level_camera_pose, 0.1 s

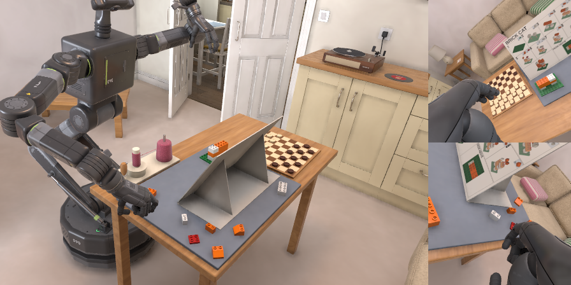R -176 703 773, 0 100 0, 98 0 19, 26, tips 16 18 106, 16 75 107, 6 43 74, -10 40 66, -21 40 59. L -26 357 1495, 0 100 0, -82 0 57, 96, tips 15 12 123, 21 -106 124, 4 -106 125, -13 -107 122, -28 -104 102. Base. Camera 785, 4 49 87, 100 -8 0
R456676443500600500598500519026t500500500i500500500m500500500r500500500l500500500 L493589624500600500418500557096t500500500i500500500m500500500r500500500l500500500 B500500500

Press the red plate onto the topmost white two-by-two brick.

R456675444500600500598500519026t500501500 L493589624501600500418501557096 B521504503
